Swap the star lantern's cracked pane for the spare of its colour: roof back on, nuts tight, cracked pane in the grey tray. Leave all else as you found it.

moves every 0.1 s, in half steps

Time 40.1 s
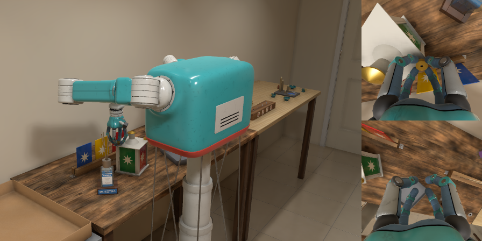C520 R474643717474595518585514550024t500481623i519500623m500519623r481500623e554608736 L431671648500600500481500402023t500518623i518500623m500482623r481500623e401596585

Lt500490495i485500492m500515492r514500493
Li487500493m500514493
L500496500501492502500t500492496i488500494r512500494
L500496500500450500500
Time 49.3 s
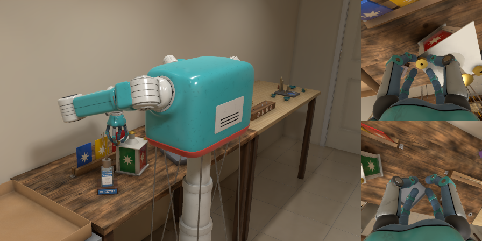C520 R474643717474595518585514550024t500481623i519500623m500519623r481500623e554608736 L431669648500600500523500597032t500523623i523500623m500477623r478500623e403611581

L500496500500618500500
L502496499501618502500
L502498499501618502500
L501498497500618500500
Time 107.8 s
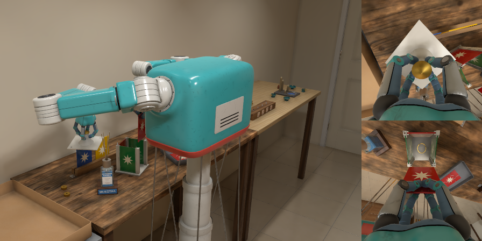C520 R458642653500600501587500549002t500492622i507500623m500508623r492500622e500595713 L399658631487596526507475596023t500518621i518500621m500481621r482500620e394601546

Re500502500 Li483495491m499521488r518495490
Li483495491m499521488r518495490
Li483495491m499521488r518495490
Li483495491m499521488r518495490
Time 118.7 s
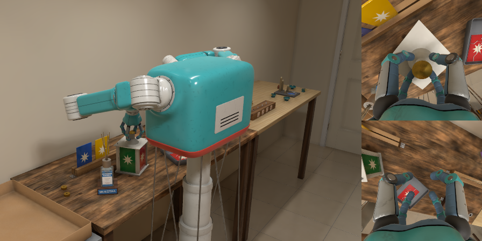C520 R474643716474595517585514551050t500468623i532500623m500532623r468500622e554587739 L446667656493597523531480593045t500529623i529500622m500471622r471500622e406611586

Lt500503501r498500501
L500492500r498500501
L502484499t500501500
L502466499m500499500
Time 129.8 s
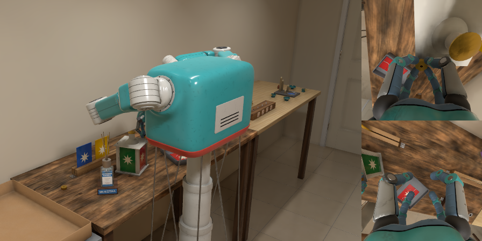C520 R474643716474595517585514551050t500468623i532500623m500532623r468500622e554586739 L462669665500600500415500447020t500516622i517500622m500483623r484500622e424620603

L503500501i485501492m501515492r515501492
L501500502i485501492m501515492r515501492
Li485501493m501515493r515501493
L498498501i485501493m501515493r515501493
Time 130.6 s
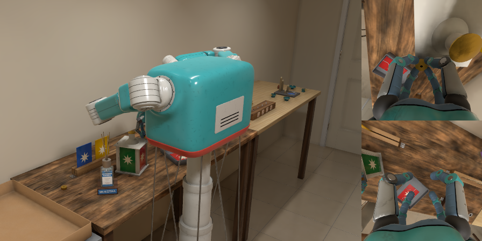C520 R474643716474595517585514551050t500468623i532500623m500532623r468500622e554586739 L462670665500600501415500447020t500516622i517500622m500483623r484500623e423620603

L502498496i485501492m501515492r515501492
Li485501493m501515493r515501492
L502498499i485502493m501515493r515502492
L501498502i485502493m501515493r515502492
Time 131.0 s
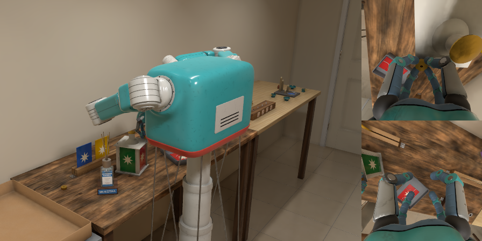C520 R474643716474595517585514551050t500468623i532500623m500532623r468500622e554586739 L462670664500600500415500447020t500516622i517500622m500483623r484500623e423621603

Li485502492m501515492r515502492
Li485502492m501515492r515502492
L502498499i485502492m501515492r515502492
Li485502492m501515493r515502492
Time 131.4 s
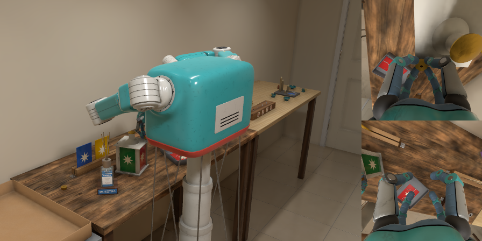C520 R474643716474595517585514551050t500468623i532500623m500532623r468500622e554586739 L462670665500600500415500447020t500516622i516500622m500483622r484500623e423620603

Li485502492m501515493r515502492
L502498499i485502492m501515493r515502492
L502500499i485502493m501515493r515502492
L502502499i485502493m501515493r515502492
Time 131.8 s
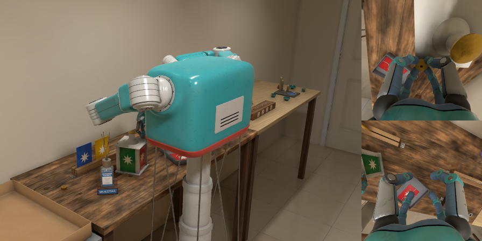C520 R474643716474595517585514551050t500468623i532500623m500532623r468500622e554586739 L462670665500600500415500447020t500516622i517500622m500483623r484500623e424621603

L500504500i485502493m501515493r515502492
L500504500i485502492m501515492r515502492
L502498499i484502492m501515492r515502492
Li485502492m501515493r515502493
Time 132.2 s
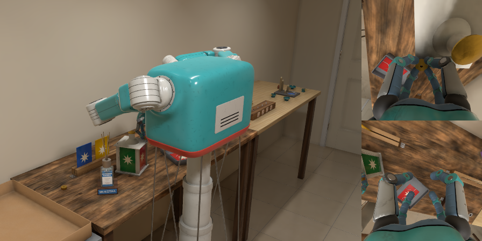C520 R474643716474595517585514551050t500468623i532500623m500532623r468500622e554586739 L462671665500600500415500447020t500516622i517500622m500483623r484500622e424621603

Li485502492m501515493r515502492
Li485502492m501515493r515502492
Li485502492m501515492r515502492
Li485502492m501515492r515502492
L500498500500504500500t500489495i484502492m501516492r516502492
L500498500500540500500t500488494i482502491m501518491r518502491
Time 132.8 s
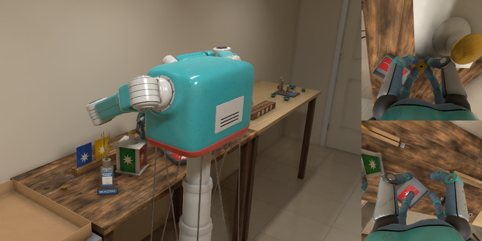C520 R474643716474595517585514551050t500468623i532500623m500532623r468500622e554586739 L462671665500600500412500452020t500516622i516500622m500483623r484500622e424621603

L500498500500588500500i482502491m501518491r518502491
L500498500500612500500i482502490m501518490r518502490
L500498500501616502500i482502490m501518490r518502490
L502498499501618502500i482502490m501518490r518502490
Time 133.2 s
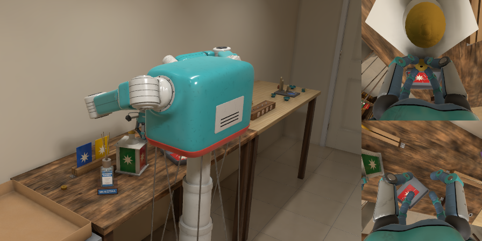C520 R474643716474595517585514551050t500468623i532500623m500532623r468500622e554586739 L462671665500600500405500532019t500515622i516500622m500483623r484500622e421615604

L502498499501618502500i482502490m501518490r518502490
L501498497501618502500i482502491m501518491r518502490
L501498497501618502500i482502491m501518491r518502490
L501498497500618500500i482502491m501518491r518502490
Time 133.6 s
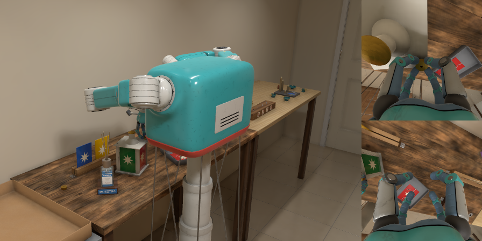C520 R474643716474595517585514551050t500468623i532500623m500532623r468500622e554586739 L462671665500600500466500594019t500516622i516500622m500483622r484500623e420609606

L499498498500618500500i482502491m501518491r518502490
L499498498501618502500i483502491m501518491r519502490
L499498498501618502500i483502491m501518491r519502490
L499498498501618502500i483502491m501518491r519502490
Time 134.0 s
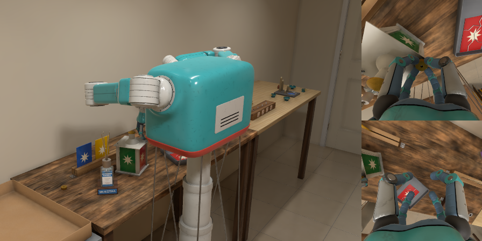C520 R475643716474595517585514551050t500468623i532500623m500532623r468500622e554586739 L462671665500600500552500585019t500516622i516500622m500483623r483500623e420604607

L498498497501618502500i483502491m501518491r518502490
L498498497501618502500i483502491m501518491r519502490e498492501
L499498498501618502500t500487493i482502490m501517491r518502490
L498498497501618502500i482502490m501517491r518502490
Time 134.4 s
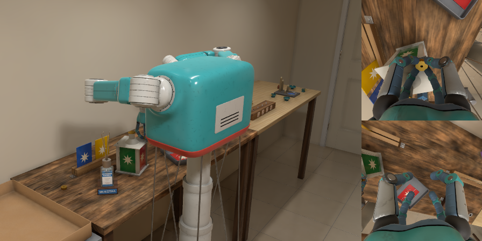C520 R474643716474595517585514551050t500468623i532500623m500532623r468500622e554586739 L462671665500600500599500512019t500516623i516500622m500483622r484500622e419601608

L496498498501618502500i482502490m501517491r518502490
L497498499500618500500i482503490m501517491r518503490
L497498499501618502500i482503490m501517491r518503490
L497498499501618502500i482503490m501517491r518503490
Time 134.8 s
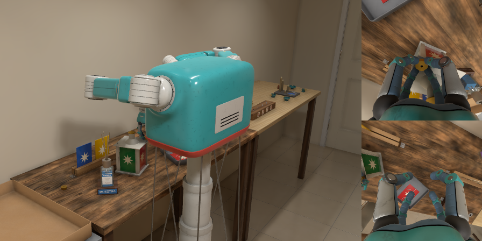C520 R475643716474595517585514551050t500468623i532500623m500532623r468500622e554586739 L462671665501600500572500430019t500516623i516500622m500483623r484500622e419598609

L497500499501618502500t500489494i485502492m501515493r515502492
L497498499501618502500t500495498i493501497m500506497r507501497
L497498499501612502500t500501500i501500500m500499500r499500500
L500496500500536500500t500502500i501500500m500498500r498500500
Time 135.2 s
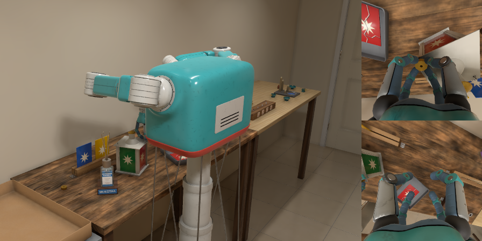C520 R474643716474595517585514551050t500468623i532500623m500532623r468500622e554586739 L462671665500600500500500400022t500517623i518500623m500482623r483500623e420596609

L500492500500444500500t500503500i502500500m500497500r497500500
L500490500500396500500t500504500i503500500m500497500r496500500
L502490499500382500500i502500499r497500500
L502492499499382498500
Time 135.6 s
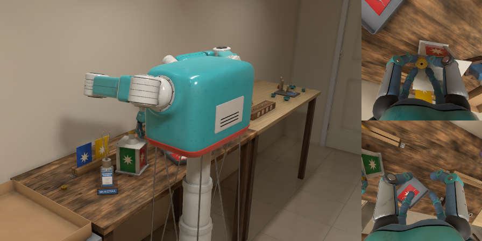C520 R474643716474595517585514551050t500468623i532500623m500532623r468500622e554586739 L462669665500600500570500428029t500521623i521500623m500479623r479500622e419596609

L502496499499382498500t500501500i501500500r499500500e501520497
L502498499498382501500t500501500m500499500r498500500
L502498499500382500500t500501500i501500501
L502496499500382500500t500501500
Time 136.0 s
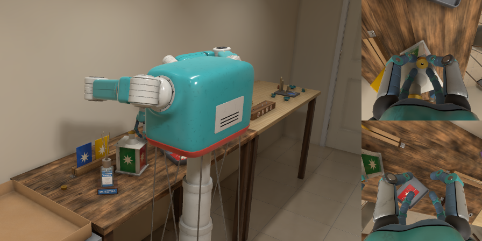C520 R474643716474595517585514551050t500468623i532500623m500532623r468500622e554586739 L462669665500600500600500510031t500522623i522500623m500478623r478500622e419599608

L502496499499382498500i501500500r499500501
L502498499499382498500
L502498499500382500500
L502496499500382500500
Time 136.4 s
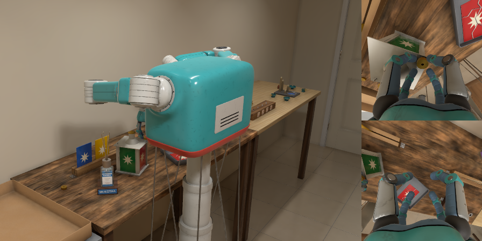C520 R474643716474595517585514551050t500468623i532500623m500532623r468500622e554586739 L462669665500600500555500584032t500523623i523500623m500478623r477500623e419602607

L503496498500382500500
L501498497499382498500
L502498499499382498500
L500498500498382501500
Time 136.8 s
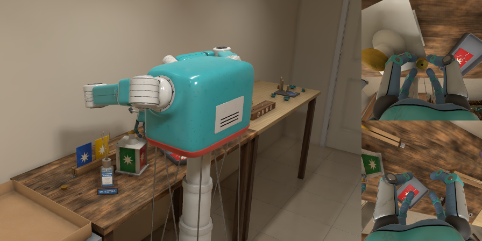C520 R474643716474595517585514551050t500468623i532500623m500532623r468500622e554586739 L462669665501600500469500595032t500523623i523500623m500478623r477500623e419606606

L502496499498382501500e507526496
L502496499500382500500
L502498499499382498500
L502500499499382498500
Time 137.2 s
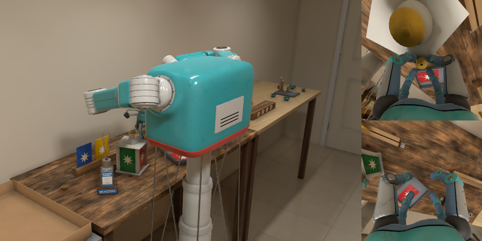C520 R474643716474595517585514551050t500468623i532500623m500532623r468500622e554586739 L462669665501600500406501535032t500523623i523500623m500478623r477500623e420611605

L502504499500382500500t500498500i498500500m500502500r503500500
L503506498500382500500t500496500i496500500m500505500r506500500
L502504499500386500500t500496500i496500500
L500502500500422500500t500496500i495500500m500505500r506500500
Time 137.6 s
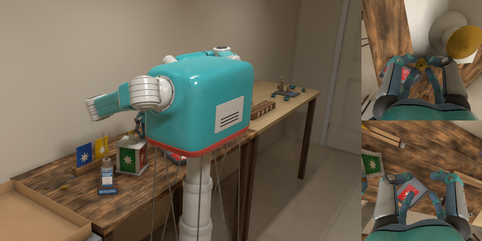C520 R474643716474595517585514551050t500468623i532500623m500532623r468500622e554586739 L462671665500600500412500453024t500519623i520500623m500481623r482500624e422617604

L502500499500470500500t500496500i495500500m500504500
L502498499500494500500t500497499i495500498m500506498r506500497
Lt500493496i489500494m500512493r512500493
L502498499500504500500t500492495i487500493m500514492r514500492
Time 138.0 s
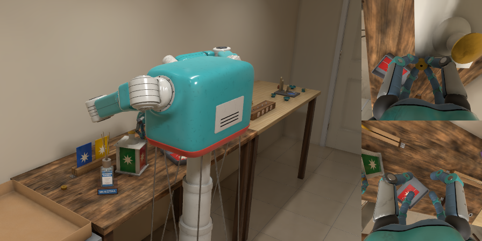C520 R474643716474595517585514551050t500468623i532500623m500532623r468500622e554586739 L462671665500600500415500447021t500517622i518500623m500483623r484500623e423618604

L502498499500540500500
L501498497500588500500m500512494r512500494
L501496497501612502500
L499496498501616502500m500513494r513500494
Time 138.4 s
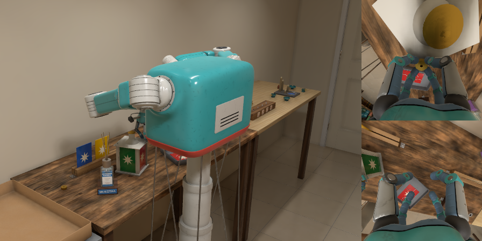C520 R474643716474595517585514551050t500468623i532500623m500532623r468500622e554586739 L462671665500600500401500510020t500517622i517500622m500483622r484500623e421614605

L499498498500618500500t500491496i486500493m500515492r515500492
L499498498501618502500t500490495i484500492m500517491r517500491
L499496498501618502500t500489494i483500491m500518490r518500490
L499496498501618502500
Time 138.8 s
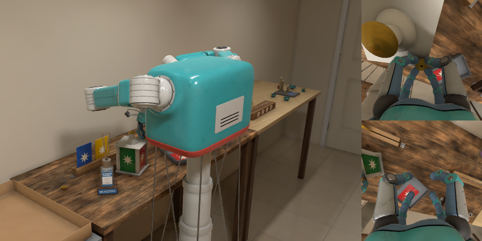C520 R474643716474595517585514551050t500468623i532500623m500532623r468500622e554586739 L462671665500600500446500584020t500516622i517500622m500483622r484500623e420609606

L499498498501618502500t500489495
L499496498500618500500
L499496498500618500500
L497498499501618502500
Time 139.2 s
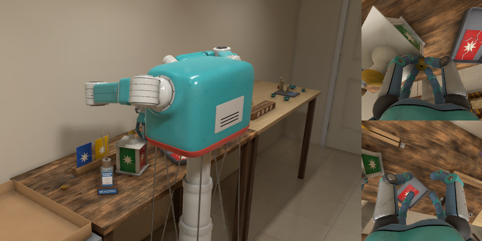C520 R474643716474595517585514551050t500468623i532500623m500532623r468500622e554586739 L462671665500600499532500595020t500516622i517500622m500484622r484500622e420604607

L497498499503618501500
L497496499501618502500e497492499
L497498499501618502500
L497498499501616502500
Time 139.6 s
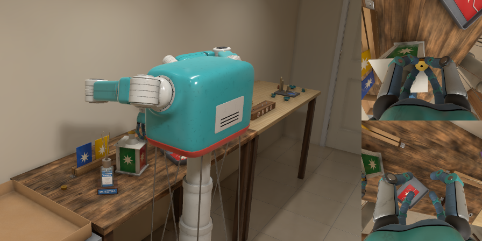C520 R474643716474595517585514551050t500468623i532500623m500532623r468500622e554586739 L462671665500600500594500534020t500517622i517500622m500484622r484500622e420602608

L497496499501616502500
L497498499500618500500
L499498498500618500500t500488494m500517492
L499496498501620502500
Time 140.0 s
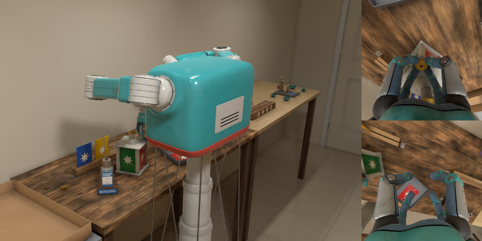C520 R474643716474595517585514551050t500468623i532500623m500532623r468500622e554586739 L462671665500600500586500448020t500516622i517500622m500484622r484500622e420598609

L500498500501618502500
L500498500500618500500t500490495i485500493m500515493r515500493
L499498498502620499500t500496498i494500497m500506497r506500497
L499498498503612501500t500501500i501500500m500499500r499500500
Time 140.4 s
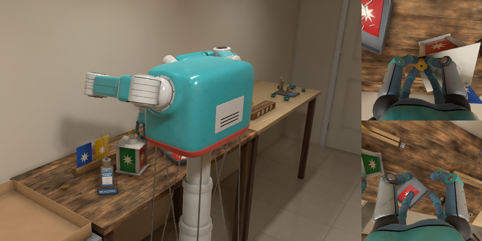C520 R474643716474595517585514551050t500468623i532500623m500532623r468500622e554586739 L462671665501600500513500401021t500517622i518500622m500483623r484500622e420596609

L499494498501538502500t500502500i502500500m500498500r498500500
L502492499498444501500t500503500i502500500m500497500r497500500
L502490499499394498500t500503500i502500500r497500500
L502490499499382498500i501500499
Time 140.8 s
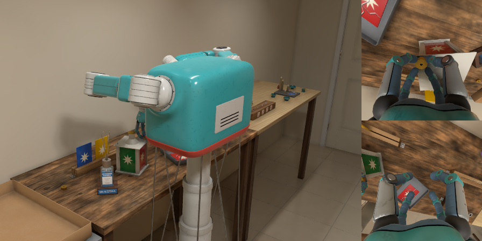C520 R474643716474595517585514551050t500468623i532500623m500532623r468500622e554586739 L462670665500600500552500415027t500520622i521500623m500480623r481500622e419596609

L502492499500382500500i501500500m500498500r497500500
L502496499500382500500t500501500m500498500r497500500
L503498498499382498500t500502500
L502498499499382498500t500502501i501500501r498500501
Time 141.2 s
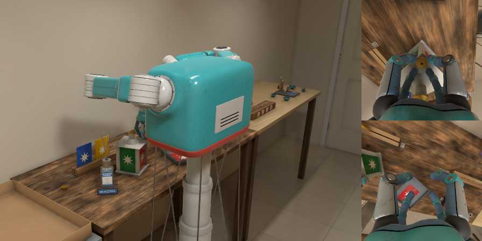C520 R474643716474595517585514551050t500468623i532500623m500532623r468500622e554586739 L462670665501600500599499487030t500522622i522500623m500478623r478500623e419597609

L502496499500382500500e500518496
L502496499500382500500m500499500
L502498499499382498500
L502498499499382498500
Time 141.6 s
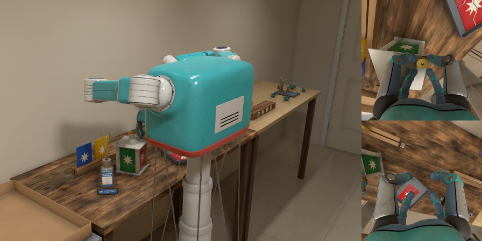C520 R474643716474595517585514551050t500468623i532500623m500532623r468500622e554586739 L462669665501600500572500570032t500523623i523500623m500478623r477500623e419601608

L502498499498382501500
L502496499498382501500
L502498499500382500500
L502498499500384500500
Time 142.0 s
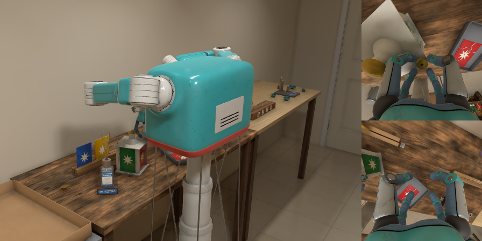C520 R474643716474595517585514551050t500468623i532500623m500532623r468500622e554586739 L462670665500600500491500600032t500523623i523500623m500477623r477500623e419604607

L502498499500382500500
L502498499500382500500
L502498499499382498500
L502496499499382498500
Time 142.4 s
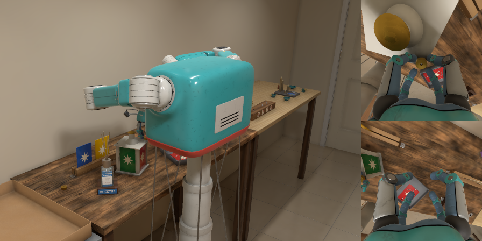C520 R474643716474595517585514551050t500468623i532500623m500532623r468500622e554586739 L462669665500600500416500555032t500523623i523500623m500477623r477500623e420608606

L502500499500382500500e507532493
L502504499500382500500t500497500i497500500m500502501r503500500
L502506499499382498500t500494500i494500500m500504501r506500500
L502504499499386498500m500505500
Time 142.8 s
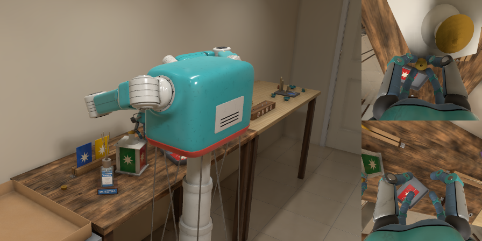C520 R474643716474595517585514551050t500468623i532500623m500532623r468500622e554586739 L462671665500600500402500479029t500520623i521500624m500478624r479500624e421614604

L502502499500424500500t500495500i495500500m500506500r505500500
L500500500500470500500t500497499i495500498m500505498r504500498
L502498499500494500500t500494496i489500494m500510494r510500494
Lt500492495i487500492m500512493r512500493
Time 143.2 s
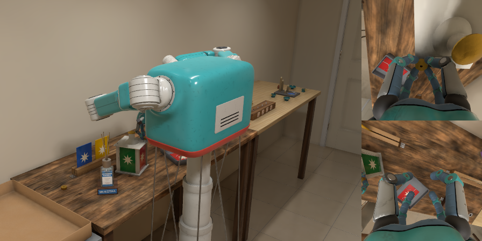C520 R474643716474595517585514551050t500468623i532500623m500532623r468500622e554586739 L462671665500600500415500447021t500517623i517500623m500482623r483500623e422617604

L502498499500504500500i487500493m500512494
L500496500500540500500
L502496499501586502500
L502496499501612502500
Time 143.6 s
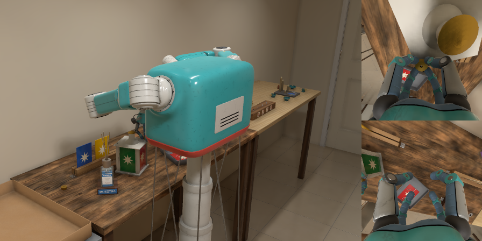C520 R474643716474595517585514551050t500468623i532500623m500532623r468500622e554586739 L462671665500600500401500488020t500516622i517500622m500483622r484500622e421615604

L502496499501618502500
L501496497501618502500
L501496497500618500500
L499496498500618500500t500492496i487500494m500513494r513500494
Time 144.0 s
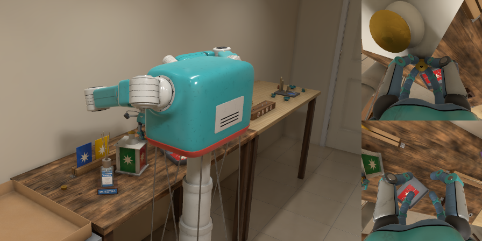C520 R474643716474595517585514551050t500468623i532500623m500532623r468500622e554586739 L462671665500600500429501570020t500516622i517500622m500483622r483500622e420609606

L499496498501618502500t500493497i488500495m500512495r512500495
L501496497501618502500t500492496i486500494m500514494r514500494
L499496498501618502500t500490495i484500492m500515492r516500492
L499496498500618500500t500489494i482500490m500517491r517500490
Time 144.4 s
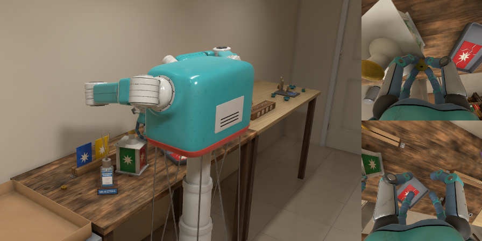C520 R474643716474595517585514551050t500468623i532500623m500532623r468500622e554586739 L462671665500600500510500599020t500516622i517500623m500483622r483500623e420604607

L499498498500618500500
L499496498501618502500
L499496498503618501500i483500491r517500491
L499496498502618499500
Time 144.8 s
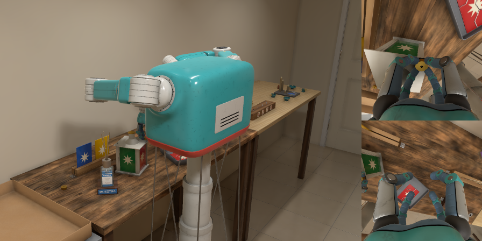C520 R474643716474595517585514551050t500468623i532500623m500532623r468500622e554586739 L462671665501600500584500554020t500516622i516500622m500483622r484500622e420601608

L499496498501618502500
L499496498501618502500
L499496498501618502500
L497496499500618500500
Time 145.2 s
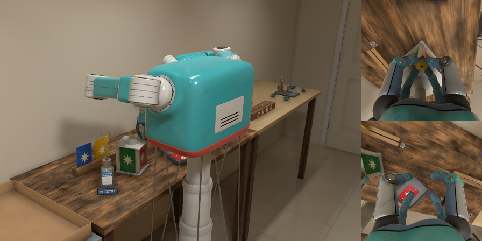C520 R474643716474595517585514551050t500468623i532500623m500532623r468500622e554586739 L462672665500600500595500468020t500516622i517500623m500483622r484500622e420598609

L499496498500618500500
L499496498501618502500
L499498498503618501500t500490495i485501492m500514493r514501493
L499498498503618501500t500496498i493500497m500506497r506500497
